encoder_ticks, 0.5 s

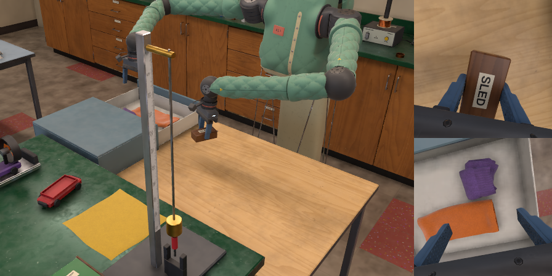R joints 60 80 -68 114 77 -77 32, 668 -532 189, 16 0 -99, 3 -100 0, 104. L joints 85 28 -101 105 75 -73 56, 728 -26 133, 13 -5 -99, -41 -91 0, 51. Torso joints 755. Base. Camera 1967 1014 1065, -66 -55 -51, -64 77 2
2728,2958,1273,3341,2922,1177,2413,104,3014,2363,895,3248,2896,1212,2691,51,755,0,0,2048

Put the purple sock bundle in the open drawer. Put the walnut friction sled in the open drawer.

2741,2989,1295,3378,2951,1148,2417,104,3009,2223,928,3181,2895,1141,2989,42,755,0,0,2048
